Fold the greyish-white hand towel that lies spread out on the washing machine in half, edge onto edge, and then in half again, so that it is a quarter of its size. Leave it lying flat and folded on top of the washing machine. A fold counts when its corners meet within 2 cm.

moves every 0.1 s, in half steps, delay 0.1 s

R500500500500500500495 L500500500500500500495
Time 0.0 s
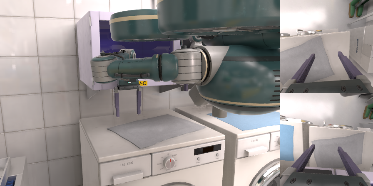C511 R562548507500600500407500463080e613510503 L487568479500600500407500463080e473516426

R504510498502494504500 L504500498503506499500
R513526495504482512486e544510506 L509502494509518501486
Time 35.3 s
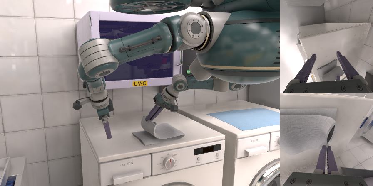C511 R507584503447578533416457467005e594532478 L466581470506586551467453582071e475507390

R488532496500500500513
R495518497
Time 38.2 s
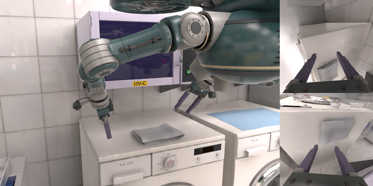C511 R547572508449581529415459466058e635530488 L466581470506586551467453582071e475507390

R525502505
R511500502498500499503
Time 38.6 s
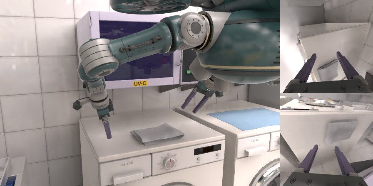C511 R556572509450582527415460466058e641528488 L466581470506586551467453582071e475507390

hold
hold
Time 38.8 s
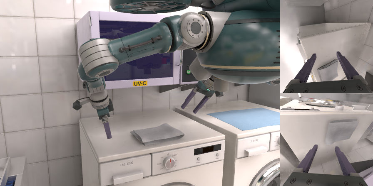C511 R556572509450582527415460466061e641528488 L466581470506586551467453582071e475507390

hold
hold
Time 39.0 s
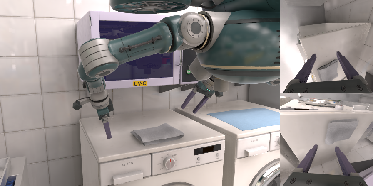C511 R555572509450582527415460466061e640528488 L466581470506586551467453582071e475507390

hold
hold
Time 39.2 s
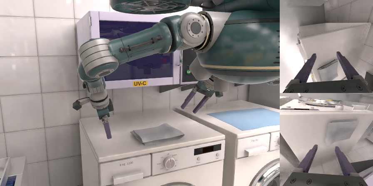C511 R555572509450582527415460466061e640528488 L466581470506586551467453582071e475507390

hold
hold
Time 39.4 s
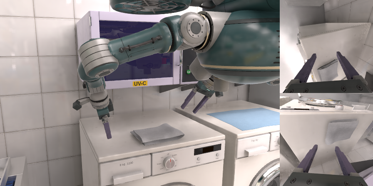C511 R555572509450582527415460466061e640528488 L466581470506586551467453582071e475507390

done
